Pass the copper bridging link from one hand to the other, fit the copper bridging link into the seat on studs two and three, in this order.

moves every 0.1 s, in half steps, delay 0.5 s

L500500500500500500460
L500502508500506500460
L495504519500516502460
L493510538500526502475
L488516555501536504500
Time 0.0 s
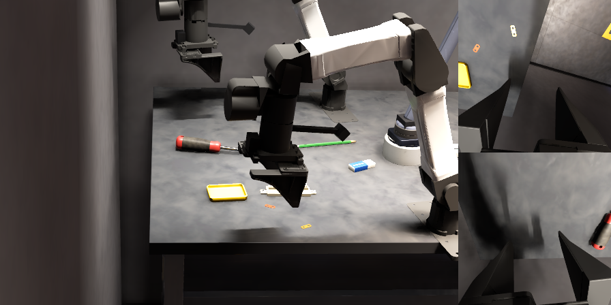C528 R498681692502600500526500403075 L536681549501600500526500403075

L485522570501542504500
L484528576501546504500
L484532578500546502500
L485536580500546500500
L487538582500546500500
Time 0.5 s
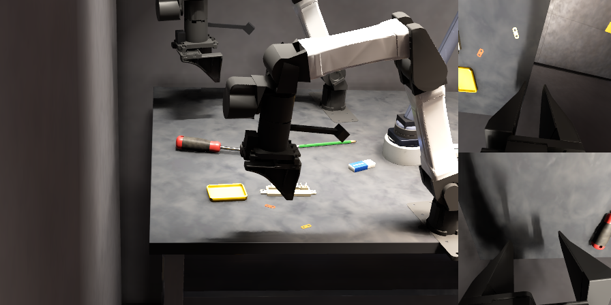C528 R498681692502600500526500403075 L535683554500600501513501401028

L489542581502546500500
L490544577502546500500
L489546569500544502500
L490544557500538502500
L494538544500530502500
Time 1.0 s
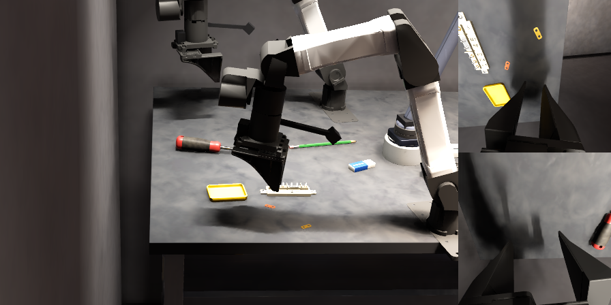C528 R498681692502600500526500403075 L532689570499600501479500402028

L497528527500518500500
L501518514
L501510506500504498500
hold
L502506502500502498494
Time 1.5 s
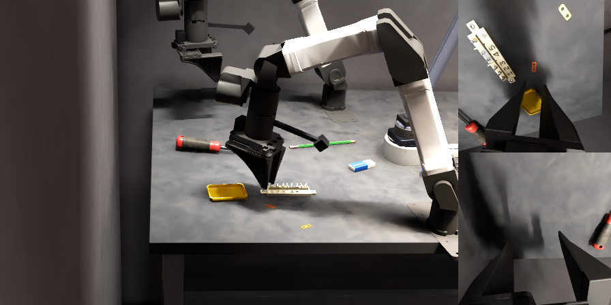C528 R498681692502600500526500403075 L530698584497600502451501413028

L506516497501498496500
L512534486502492489500
L517546481504490487500
L518548478506488487500
L513538483504492491500
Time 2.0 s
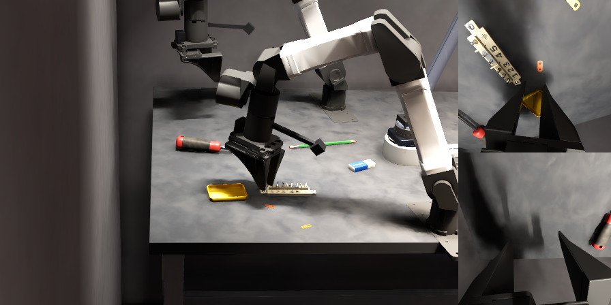C528 R498681692502600500526500403075 L529699585497600502448500414022

L507528493
L504526499501498496500
L507532503501498494492
L509538502
hold
